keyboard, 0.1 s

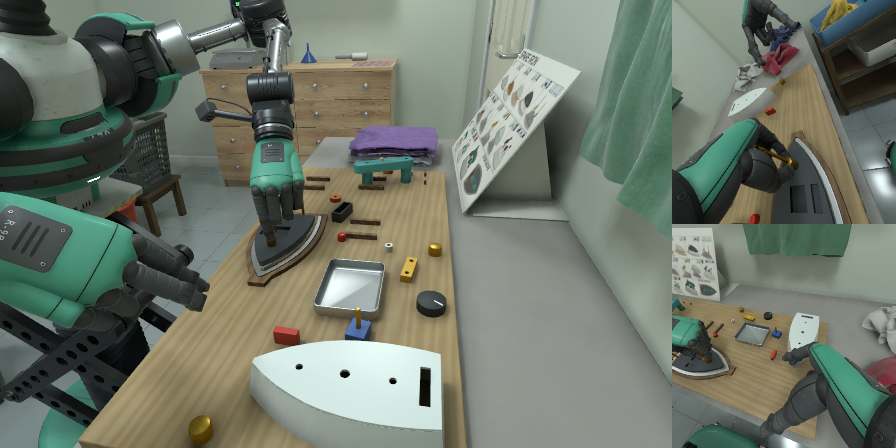R -192 210 292, -4 80 59, 96 20 -19, 96, tips 15 -9 124, 23 102 126, 7 103 125, -10 40 66, -21 39 60. L -115 293 525, -2 100 -4, -11 3 99, 2, tips 14 -35 124, 16 -58 126, 7 -45 63, -10 -43 56, -22 -42 51. Base. Camera 364, -2 48 88, 100 4 0

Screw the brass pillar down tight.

L> e8 x2
